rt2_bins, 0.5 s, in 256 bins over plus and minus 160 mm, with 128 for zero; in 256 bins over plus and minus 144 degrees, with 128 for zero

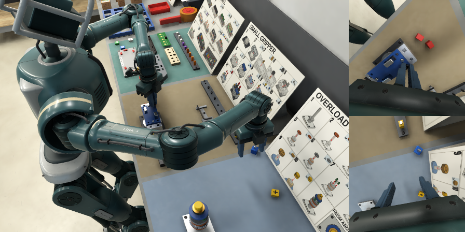R 568 -282 108, 0 -1 -100, 100 0 0, 63. L 310 86 90, 1 0 -100, 79 62 0, 8. Base. Camera 201 -889 938, 14 71 -69, 96 -26 -7

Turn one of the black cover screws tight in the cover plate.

0 128 128 128 128 128 128 110 128 128 128 128 128 104 255 128 128 128
